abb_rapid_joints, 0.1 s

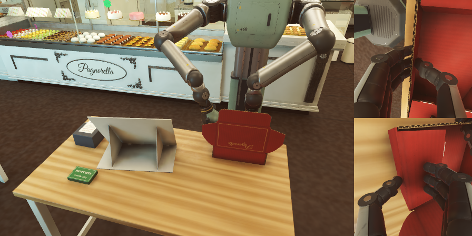R joints 72 37 -99 89 -53 1 47, 524 -107 881, -1 38 -92, -2 92 38, 37, tips 0 -28 145, 23 26 146, 0 26 147, -23 26 147. L joints 86 7 -125 87 -55 8 -8, 441 33 856, -17 0 -99, 99 3 -17, 0, tips 0 9 144, 23 -5 146, 0 -5 146, -23 -5 146. Torso joints 856. Base. Camera 1522 0 1642, -80 -25 -55, -28 96 -3
T_ROB_R: MoveAbsJ [71.7,37.1,-99.0,88.6,-52.7,1.1,46.8], vmax, fine, tool0;
T_ROB_R: g_MoveTo 36.5;
T_ROB_R: Set_thumb [0.0,-27.9,145.3];
T_ROB_R: Set_index [23.0,25.9,146.2];
T_ROB_R: Set_middle [0.0,26.3,146.9];
T_ROB_R: Set_ring [-23.0,26.1,146.6];
T_ROB_L: MoveAbsJ [86.2,7.0,-125.4,86.7,-55.3,7.6,-8.2], vmax, fine, tool0;
T_ROB_L: g_MoveTo 0.0;
T_ROB_L: Set_thumb [0.0,9.3,143.6];
T_ROB_L: Set_index [23.0,-4.9,146.1];
T_ROB_L: Set_middle [0.0,-4.9,146.2];
T_ROB_L: Set_ring [-23.0,-4.9,146.3];
Set_torso [856.1];
Set_base [0.0,0.0,0.0];

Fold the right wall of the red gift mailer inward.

T_ROB_R: MoveAbsJ [74.3,29.3,-101.8,86.0,-60.5,-5.9,53.3], vmax, fine, tool0;
T_ROB_R: g_MoveTo 33.9;
T_ROB_R: Set_thumb [0.0,-28.6,144.9];
T_ROB_R: Set_index [23.0,26.1,146.3];
T_ROB_R: Set_middle [0.0,23.8,145.9];
T_ROB_R: Set_ring [-23.0,26.2,147.3];
T_ROB_L: MoveAbsJ [85.9,6.8,-125.7,86.2,-55.2,7.7,-8.5], vmax, fine, tool0;
T_ROB_L: Set_thumb [0.0,-13.8,131.5];
T_ROB_L: Set_index [23.0,10.8,138.3];
T_ROB_L: Set_middle [0.0,10.4,138.7];
T_ROB_L: Set_ring [-23.0,11.1,138.3];
Set_torso [855.0];
Set_base [0.1,0.0,0.0];
